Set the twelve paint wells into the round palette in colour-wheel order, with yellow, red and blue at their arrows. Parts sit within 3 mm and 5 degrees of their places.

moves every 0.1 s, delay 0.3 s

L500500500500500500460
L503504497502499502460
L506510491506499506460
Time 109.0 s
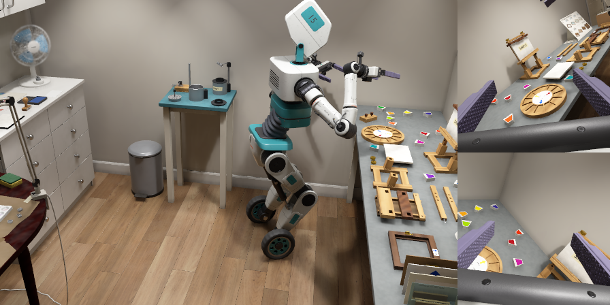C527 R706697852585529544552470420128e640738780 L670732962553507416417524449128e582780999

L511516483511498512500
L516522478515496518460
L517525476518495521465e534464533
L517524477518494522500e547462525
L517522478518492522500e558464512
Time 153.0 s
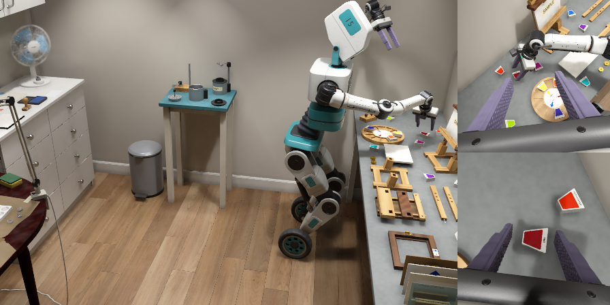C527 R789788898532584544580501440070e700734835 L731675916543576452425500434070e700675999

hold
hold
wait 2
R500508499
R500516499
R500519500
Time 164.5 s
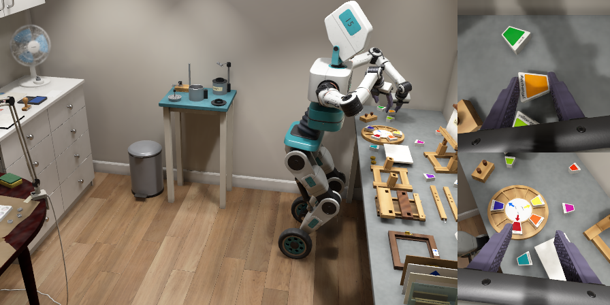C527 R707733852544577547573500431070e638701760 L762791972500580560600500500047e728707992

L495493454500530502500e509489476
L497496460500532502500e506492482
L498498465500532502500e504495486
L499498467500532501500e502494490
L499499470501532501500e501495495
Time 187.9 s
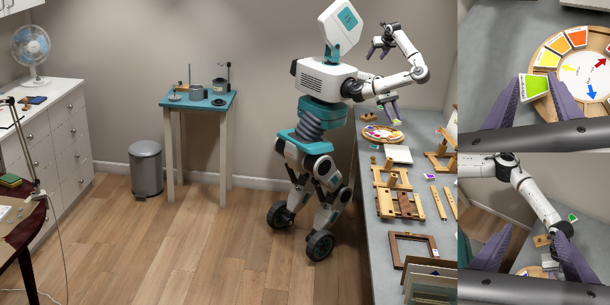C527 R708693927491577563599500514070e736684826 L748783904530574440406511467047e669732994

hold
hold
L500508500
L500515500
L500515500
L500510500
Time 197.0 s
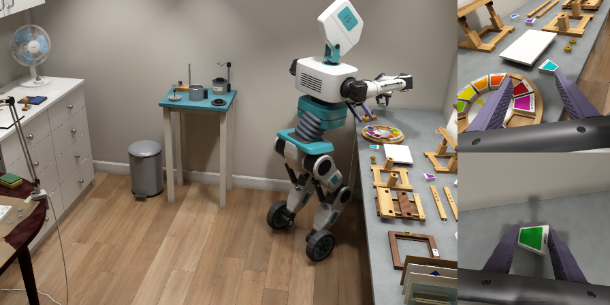C527 R754786991531576557589499454047e741715884 L699772888535543417408500461070e644748999

R491496462499470499500
R491497460500470499500
R490498456500469499500
R490499452501469498500
R490499447501470498500
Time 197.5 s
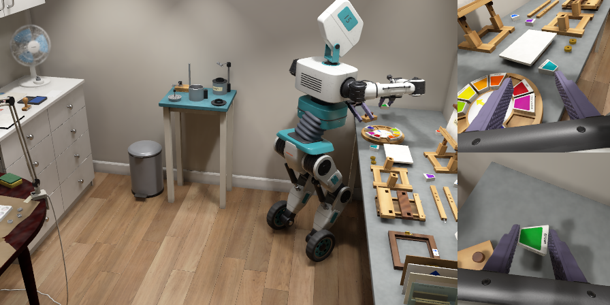C527 R749783971498577564600496509047e748712857 L699772888535543417408500461070e644748999

R489500442501471499500
R490501440501475499500
R491502440501480499500
R492503440501485499500
R493505442501489499500
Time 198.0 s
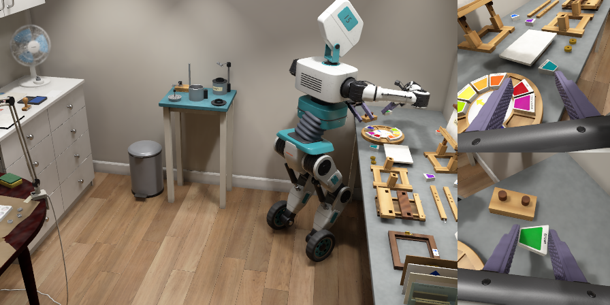C527 R744782943467576556580491559047e746720835 L699772888535543417408500461070e644748999

R494508452500493499500e484497466
R496510466
R498508482500499500500
hold
hold
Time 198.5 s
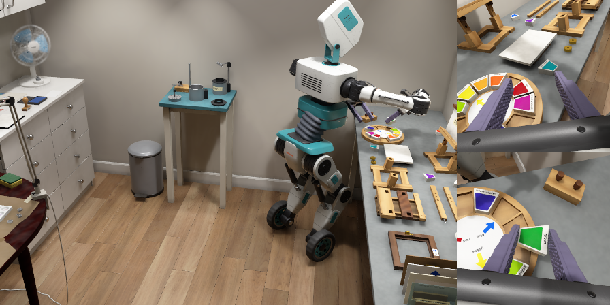C527 R740784914459576550566488574047e738721814 L699772888535543417408500461070e644748999

hold
hold
hold
R500508500
R499515500500499500500
R499515500
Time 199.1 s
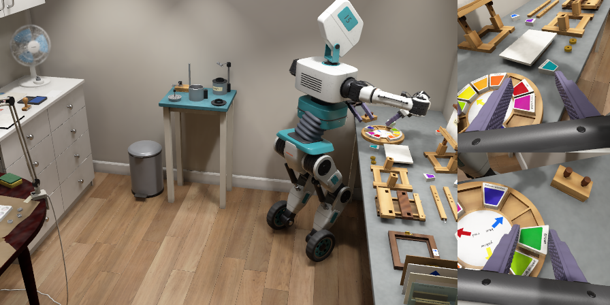C527 R740786911458576550566488574047e736721811 L699772888535543417408500461070e644748999

R499511499
R499506498
R498503497
R498502498497500502500
R500503500495500504500
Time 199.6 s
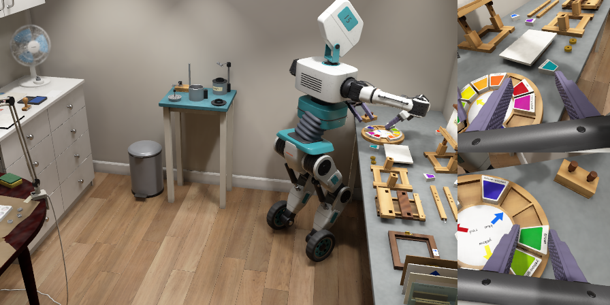C527 R739791911458576549565488575047e737723812 L699772888535543417408500461070e644748999

R500503500494500505500
R500503501494500505500
hold
R500501500499500501500
hold
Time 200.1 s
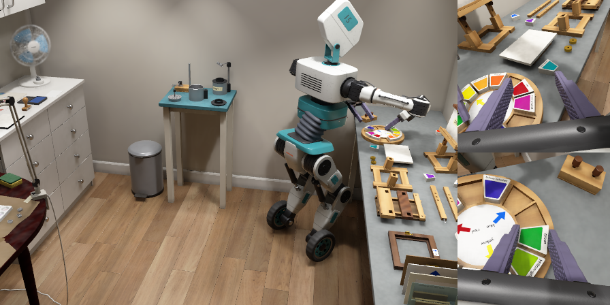C527 R739793911454577545566496575047e738724815 L699772888535543417408500461070e644748999

hold
R500500500500500500523
hold
hold
hold
hold
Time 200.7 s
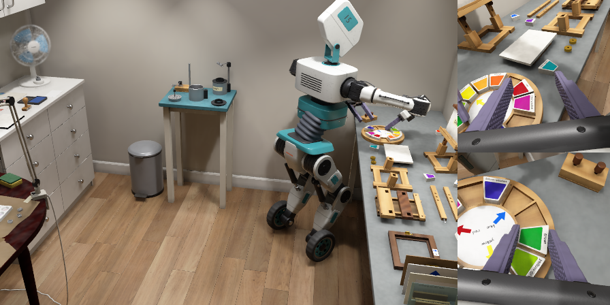C527 R739794911452577542566500575047e740724817 L699772888535543417408500461070e644748999

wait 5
R500499500
hold
hold
hold
hold
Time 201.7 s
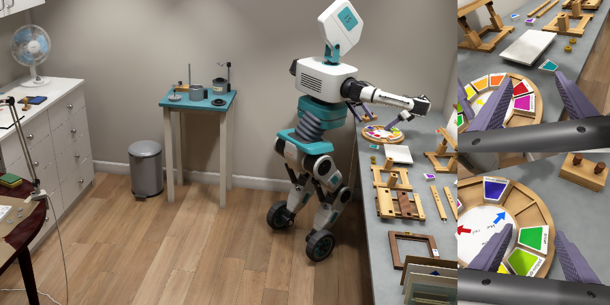C527 R739793911452577542566500575070e740724817 L699772888535543417408500461070e644748999

Re498508498
Re496517497
Re495520497
Re496520500
Re495519499
Re495519500
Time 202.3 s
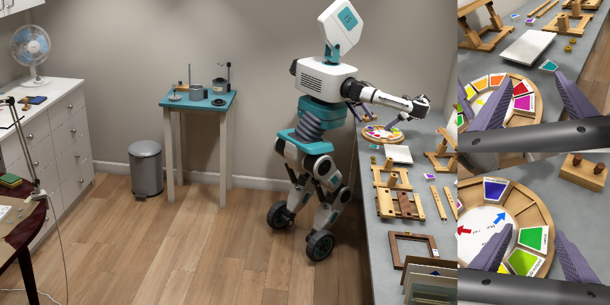C527 R739793911452577542566500575070e739728816 L699772888535543417408500461070e644748999

Re495520502
Re495520503
Re494520503
Re494521505
Re493523506
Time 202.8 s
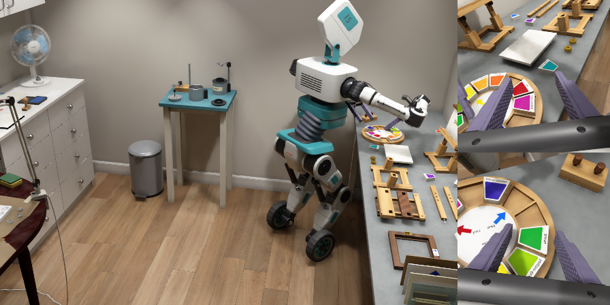C527 R739793911452577542566500575070e736738816 L699772888535543417408500461070e644748999

Re492524508
Re491525510
Re491525512
Re490525514
Re490524515
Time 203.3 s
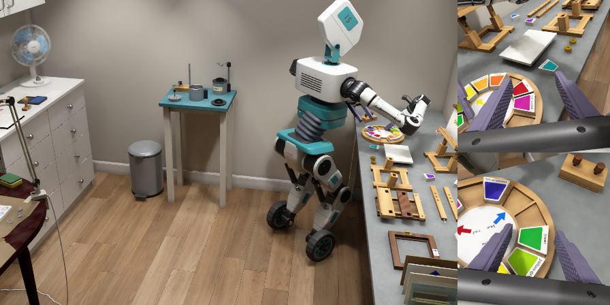C527 R739793911452577542566500575070e732750819 L699772888535543417408500461070e644748999

hold
hold
hold
R499499500
R500494500
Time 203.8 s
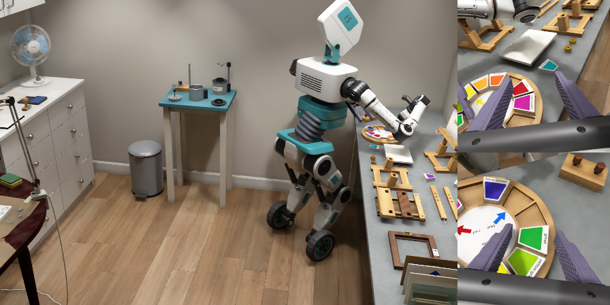C527 R739793911452577542566500575070e727762825 L699772888535543417408500461070e644748999

R502488502500501500500
R512481509499504500500e512487506
R525478518499508499500
R542482526499513499500
R553489529499518499500
R561494526498521498500
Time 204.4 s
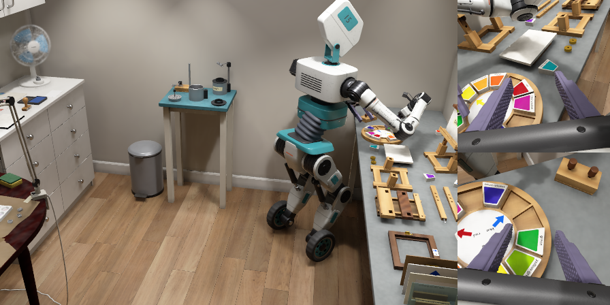C527 R741788913453577543568500574070e730759826 L699772888535543417408500461070e644748999

R564496519497523497500
R567499509497525498500
R568501498498526498500
R566502484498525498500
R563504474497524498500
